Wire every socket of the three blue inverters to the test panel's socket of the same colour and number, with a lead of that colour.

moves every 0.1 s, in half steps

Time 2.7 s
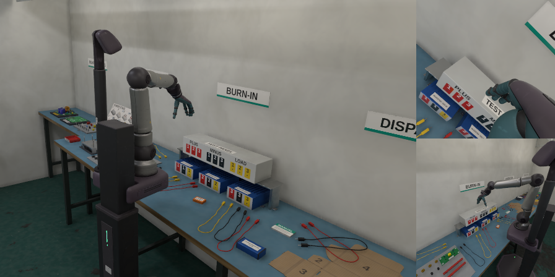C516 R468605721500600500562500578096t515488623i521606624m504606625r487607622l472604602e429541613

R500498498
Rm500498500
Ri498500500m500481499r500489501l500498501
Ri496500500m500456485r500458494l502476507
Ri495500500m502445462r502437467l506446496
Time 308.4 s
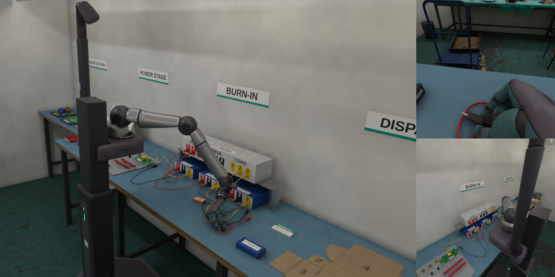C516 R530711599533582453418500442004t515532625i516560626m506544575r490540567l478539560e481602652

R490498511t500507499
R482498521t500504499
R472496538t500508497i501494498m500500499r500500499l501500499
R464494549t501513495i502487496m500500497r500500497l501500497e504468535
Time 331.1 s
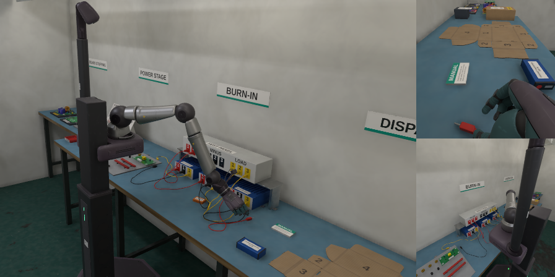C516 R559701620550582527548499412015t515526624i515568625m506543574r490540566l478539560e478583643

R523524518502500498500t501508498i501492498r500500499l500500499
R531542523t501502500i500497500r500499500l501500500
R527548519t501511497i501489497m500500499r500500499l501500499
R516546513t500497501i499503501m500500501r500500501l501500500
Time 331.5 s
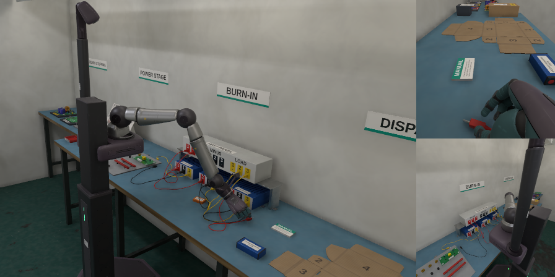C516 R564708623550582527548500412004t516533623i516560624m507543573r490540566l479539559e480590645

R507536505t501509498i501492498m500500499r500500499l500500499
R502522502t499494502i499505502m500500501r500500501l500500501
R498510500500502500500
Ri499506502
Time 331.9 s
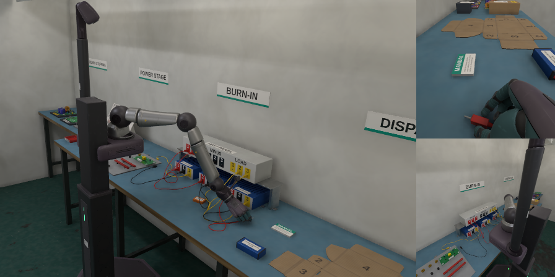C516 R565712624551582527547500412009t515530624i515564625m507543574r490540566l479539560e480596646

Ri500503500
Rt500497500
hold
R498498502t500504500i500496500
R498496502
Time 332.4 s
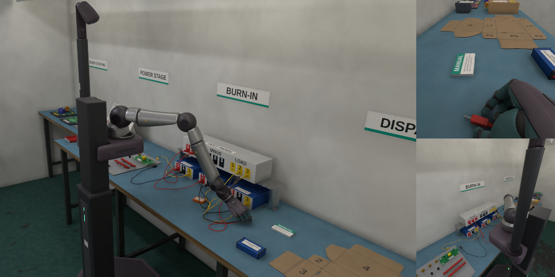C516 R565712624551582527547500412009t516530624i515564625m507543574r490540566l479539560e480596647

R498494502
Rt499504500i500495500
Rt499504500
Ri500495500
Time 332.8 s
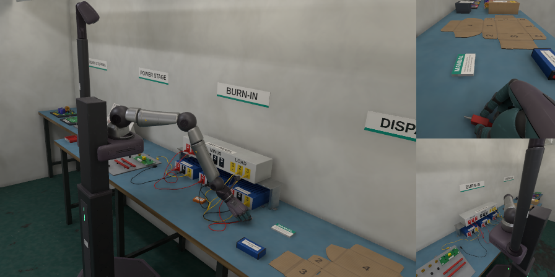C516 R565712624551582527547500412002t515534625i515560626m507543574r490540566l479539560e480595647

R498490500t500502499i500497499
R498476500t501508497i502491497m500500498r500500498l500501498
R498462500t502515495i503486494m500500497r500500497l501500497
R498450500t502517494i503484494m500500497l501500497
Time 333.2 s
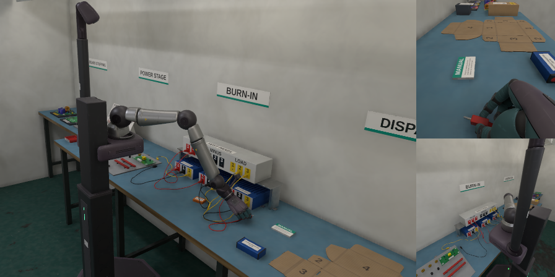C516 R565708624551582527547500412001t515535624i517558625m507543572r490540564l479539558e480593647

R496458499m500500497r500500497l501500497
R498470500m500500497r500500497
Rm500500497r500500497l500500498
Rm500500497r500500497l500500498
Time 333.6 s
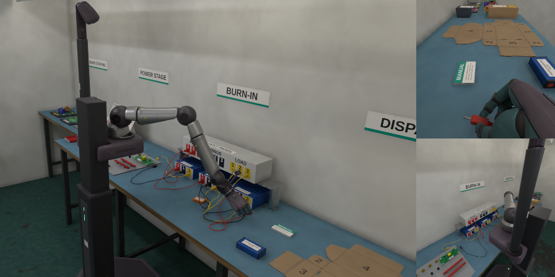C516 R565704624551582527547500412000t515536624i517558625m507543568r490540561l479539555e480588647

hold
Rm500500497r500501497l500501498
R496494501
R490476509m500500497r500501498l500501498
R483452516500498500500
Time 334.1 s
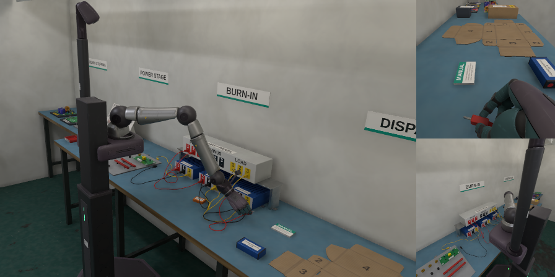C516 R564703624551582527547500412000t515536624i517558625m507544565r490541558l479540552e480587647

R473422528t503515495m500501498r499501499l500501499
R464400535500496500500
R459384542
R456374546r500501499l500501499
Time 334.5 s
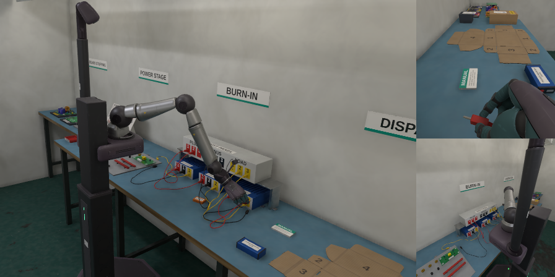C516 R560688629550582528548500412001t516535624i517558625m507545563r490542557l478541551e477571650

R456370548500496500500
R454370547
R454370547
R454370545500498502500
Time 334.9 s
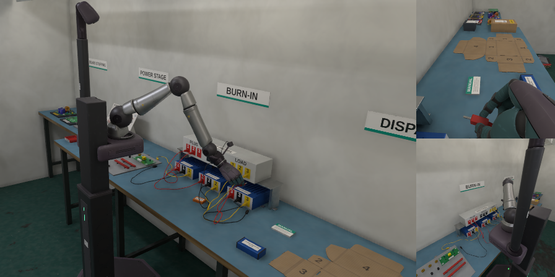C516 R553667637550582528549500413001t516535624i517558625m507545563r490542556l478542551e468551657

R454370547500496502500
R454370547
R452372549500496500500
R449376552500496500500
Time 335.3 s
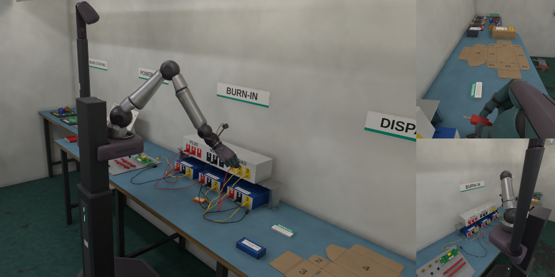C516 R545646645549582529551500414001t516535624i517558625m507545563r490542556l478542551e454534667

R439390563500496502500
R429410576500496502500
R417448590500494502500
R409486597
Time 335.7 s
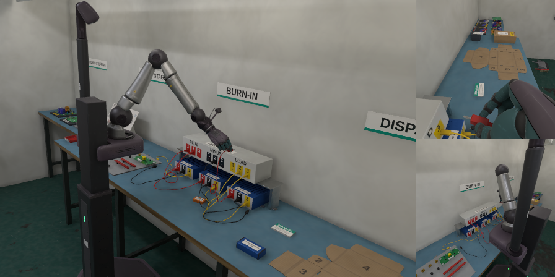C516 R534630656548583530553500415001t516535624i517558625m507545563r490542556l478542551e437523680

R407522596500494502500
R410546595500494502500
R412560593500494502500
R412566593500494500500
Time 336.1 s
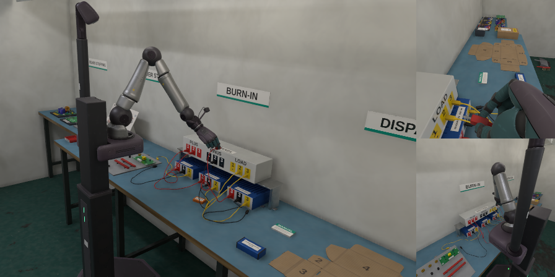C516 R520636673546583531556500417001t516535624i517558625m507545563r490542556l478542551e430521688

R412566591500494500500
R412566591500494502500
R412566591500494502500
R412566591500494502500
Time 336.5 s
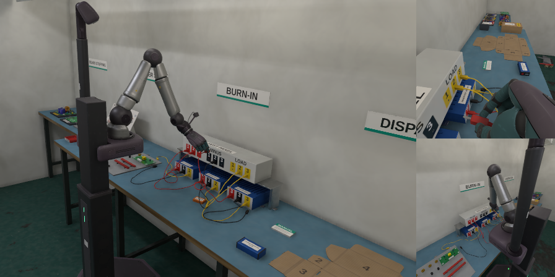C516 R505647688545583532558500419001t516535624i517558625m507545563r490542556l478542551e430524696

R412566591500494502500
R412566591500494502500
R412566591500494502500
R414566591500494502500
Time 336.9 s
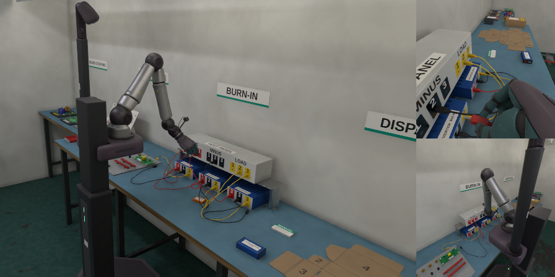C516 R491658704543584533561500421001t516535624i517558625m507545563r490542556l478542551e430531708

R416566594500494502500
R424564595500494502500t504516494r500501500
R456554596
R495538594500496500500
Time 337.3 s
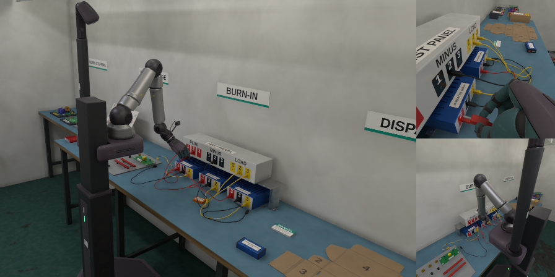C516 R479668720542584534563500423001t517536624i517558625m507545563r490543556l478542551e427540721

R529522584
R546508568
R547502550
R539498535t502515495
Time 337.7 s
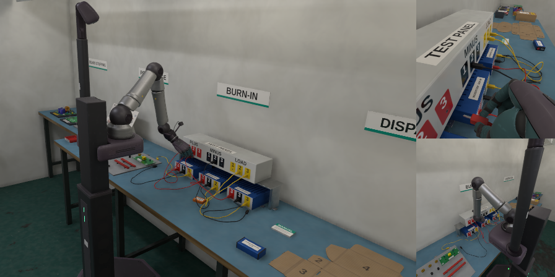C516 R484671733541584534564500423000t517536624i517558625m507545563r490543556l478542551e428544724

R525498520
hold
hold
hold
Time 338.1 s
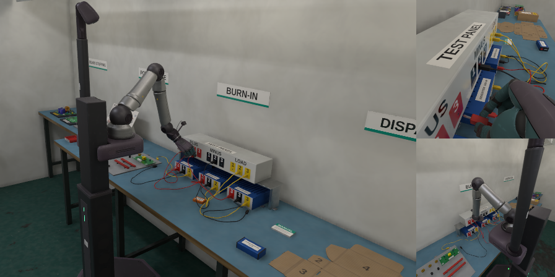C516 R487671736541584535564500423001t517536624i517558625m507545563r490543556l478542551e429545724

hold
hold
hold
R501500494
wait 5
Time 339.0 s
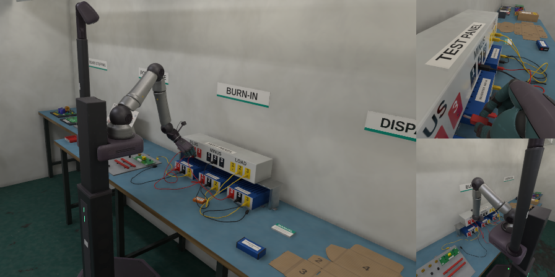C516 R488672735541584535564500423001t517536624i517558625m507545563r490543556l478542551e429545724

R504498499500496502500
R508498501497492504500
R510498502497490504500
R510500502497492504500
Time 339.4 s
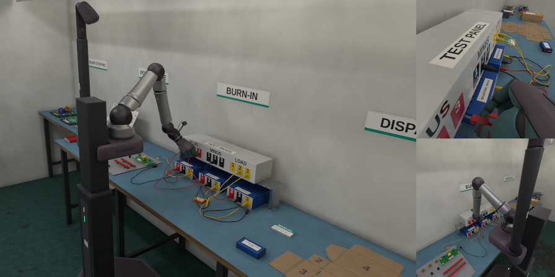C516 R489672736539585535567500426001t517536624i517558625m507545563r490543556l478542551e430544724

R510500504
R510500504
R507498505500498500500
R507498505
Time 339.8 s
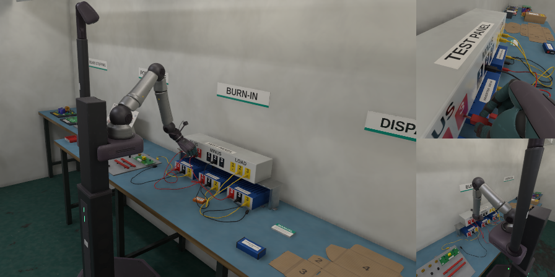C516 R490672737537586535568500427001t517536624i517558625m507545563r490543556l478542551e430545723

R507498505t501515495
R507500505
R507500505
R507500505
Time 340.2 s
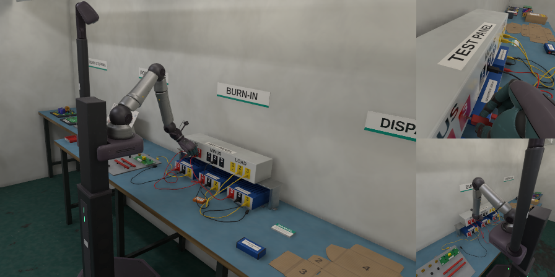C516 R491672738537586535569500427001t515536624i517558625m507545563r490543556l478542551e431545724

hold
hold
hold
hold
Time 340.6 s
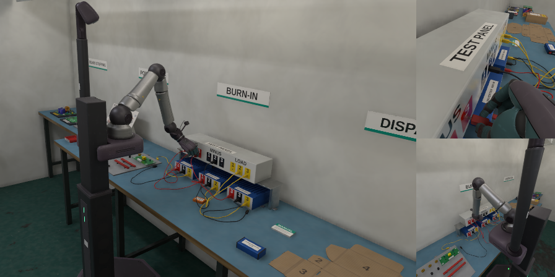C516 R492672738537586535569500427001t515536624i516558625m507545563r490543556l478542551e431545724

R500498500t504519493i503481492
R502498502500502500500t505529487i505471485l501499501
R503498505t506531485i506469483
R503500507500504500500t506532485i506468483
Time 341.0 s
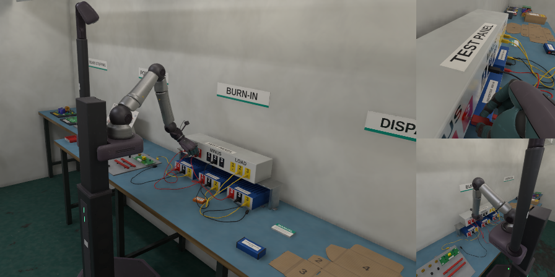C516 R492672739538586535568500427000t515537624i516558625m507545563r490543556l478541551e431545724

R505500507500504500500
R507500509502506500500l500501500
R509498510502506500500
R508498511502506500500
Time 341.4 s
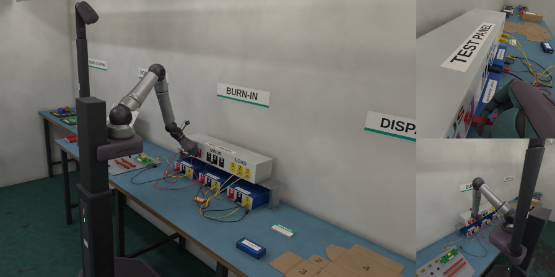C516 R492671739539586534565500424000t513537624i516558625m507544563r490543556l478542551e431545724

R510500514500506500500
R510500516500506500500
R511500518500506498500
R511500518502504498500t510531485
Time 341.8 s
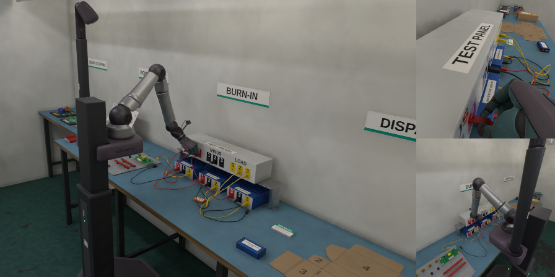C516 R493671740540586532562500422000t512537623i516558625m507544563r490543556l478542551e432546724

R510502514
hold
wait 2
R505500507t509524490i505475489
R502500502t503508497i501491497
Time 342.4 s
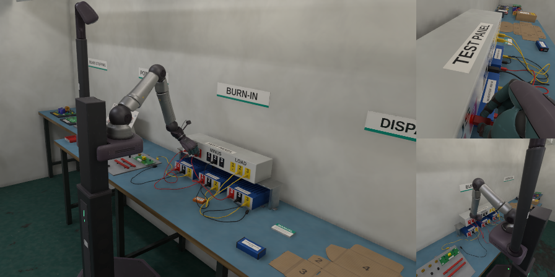C516 R493671741540586531562500421000t512537623i516559625m507544563r490543556l478542551e432546724

R498500500t500499500i500501500
R494500497500500500500t500497500i500503500
Rt500495500i499504500
R493496493t502489500i500508499m500501503r500498503l501498503
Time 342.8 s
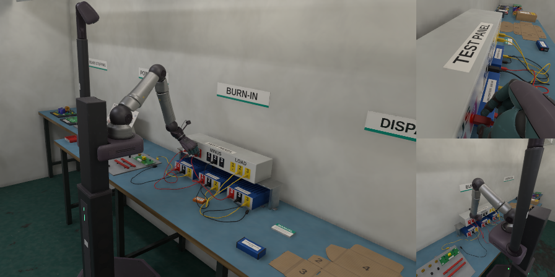C516 R493672741540586532562500421004t512534623i515563626m507544563r490543556l478542551e432546724

R486480484t502491501i499508500m500499504r500499503l500499503
R476462472t502494501i500504500m500499508r500498506l500499504
R469458444500498500500m499499508r500499503l500499502
R470464420502496500500t501500500i500498500l500500502
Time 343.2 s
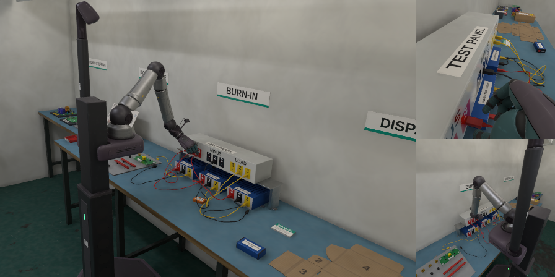C516 R490667737540586532562500422016t514525624i515569625m507543571r490541562l478540555e429541721

R499480394502492498500r500500502l501498503
R533490384502488498500i500499500m500500502
R564498379500486498500r500500502l501499503
R578502379500486500500r500500502
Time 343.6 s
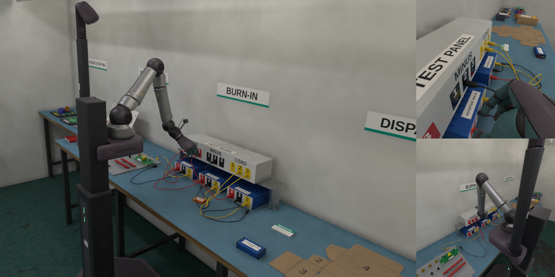C516 R493664720539585535567500425015t515526624i515568625m506543574r490541564l479539558e432537715

R582502380502486498500r500500502
R584502380502484498500
R584502382502484498500r500499501
R584502382502484498500
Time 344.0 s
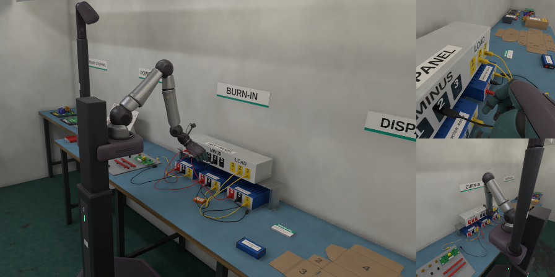C516 R506665700537585539572500431015t515526624i515568626m506543574r490541566l479539559e446538702

R586500384502484498500
R586500384502484498500
R586500384500484498500
R586500384500484498500
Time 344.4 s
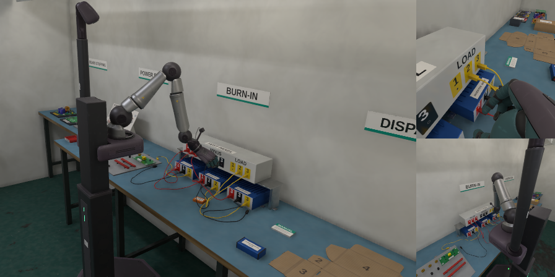C516 R521666682533584543578501438015t515526624i515568626m506543574r490540566l479539559e457539681

R586500384503484496500
R584500384502484498500
R584500382502484498500
R584498382502484498500
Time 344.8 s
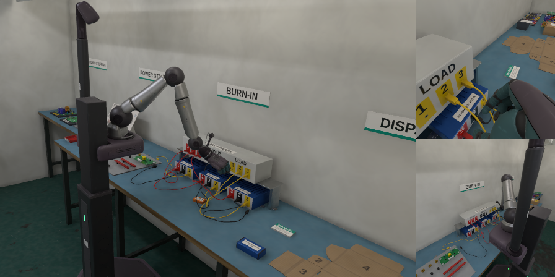C516 R535666663530583547584501445015t515526624i515568626m506543574r490540566l479539559e463543658

R584500384502484498500
R581500388503484496500e490556340
R569504402500488498500e485562358
R556508420500490498500e481564377
